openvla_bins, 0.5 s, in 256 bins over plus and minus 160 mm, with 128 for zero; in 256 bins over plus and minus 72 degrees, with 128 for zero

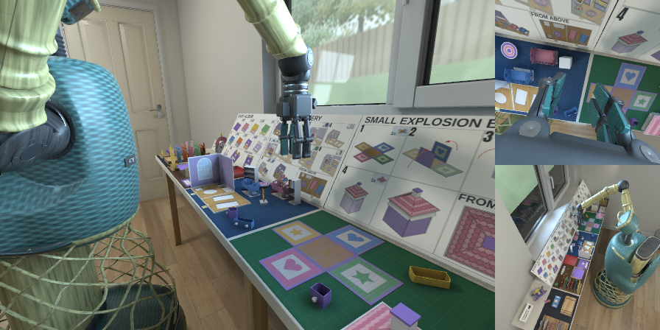R 132 -41 645, 4 97 24, 37 21 -91, 52. Camera 304, -5 -97 -24

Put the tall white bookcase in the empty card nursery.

128 168 167 127 113 124 118
